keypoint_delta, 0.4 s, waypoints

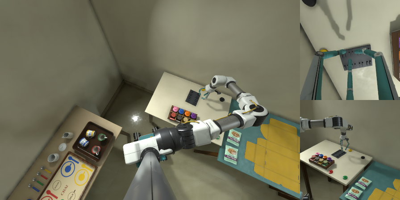R 529 1057 453, -1 100 -1, -94 -1 -33, 33, tips 0 -23 199, 20 12 199, -20 11 199. Base. Camera 1141, -1 93 36, 100 1 0

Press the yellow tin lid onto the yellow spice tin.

R559529609498500488502501513t500500500i500500500m500500501 B500500500
